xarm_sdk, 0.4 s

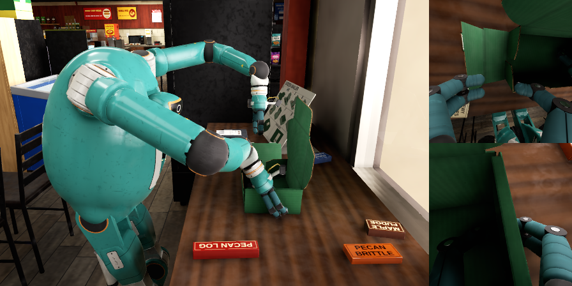R 507 -143 5, 56 -15 -81, -14 -99 8, 6, tips 0 -10 127, 12 13 130, -12 14 127. L 463 165 153, 1 -22 -97, -2 -97 22, 44, tips 0 30 130, 12 -31 130, -12 -31 131. Base. Camera 323 -1041 527, -2 95 -32, 100 2 -1
right.set_servo_cartesian([507.4, -142.7, 4.7, 174.4, -35.1, -5.0])
right.set_gripper_position(43)
right.move_thumb(0.0, -10.2, 127.2)
right.move_index(11.5, 12.6, 130.3)
right.move_middle(-11.5, 13.8, 127.5)
left.set_servo_cartesian([463.0, 165.4, 152.8, 167.1, -0.9, -0.9])
left.set_gripper_position(297)
left.move_thumb(0.0, 30.0, 130.1)
left.move_index(11.5, -30.9, 130.3)
left.move_middle(-11.5, -31.4, 130.5)
base.move(0.0, 0.0, 0.0)

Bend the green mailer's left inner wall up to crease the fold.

right.set_servo_cartesian([505.0, -142.7, -11.7, 173.8, -33.0, -4.8])
right.set_gripper_position(1)
right.move_thumb(0.0, -8.3, 127.6)
right.move_index(11.5, 9.7, 128.8)
right.move_middle(-11.5, 9.5, 128.9)
left.set_servo_cartesian([464.7, 251.5, 136.5, 166.8, -0.4, -0.9])
left.set_gripper_position(326)
left.move_thumb(0.0, 32.9, 129.0)
left.move_index(11.5, -32.7, 130.3)
left.move_middle(-11.5, -32.7, 130.4)
